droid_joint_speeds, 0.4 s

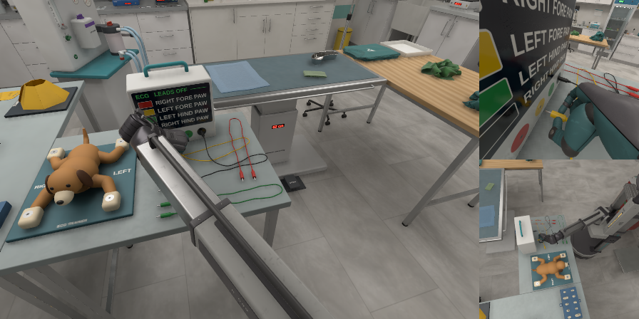R joints -39 98 237 -42 -86 119, 737 391 877, 44 20 -87, 33 -94 -5, 0, tips 19 36 104, 19 58 104, 7 33 71, -8 29 64, -17 31 57. Torso joints 451. Base. Camera 37 170 1437, 74 -2 -67, -3 -100 0

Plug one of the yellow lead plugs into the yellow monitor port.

[0.01, 0.01, 0.018, 0.00, -0.01, -0.05, 0.99, -0.001, -0.003, 0.000, 0.000, 0.000, 0.000, 0.000, 0.000, 0.003, 0.000, 0.000, 0.000, -0.003, 0.000, 0.002, 0.000, 0.000, 0.000, 0.000]
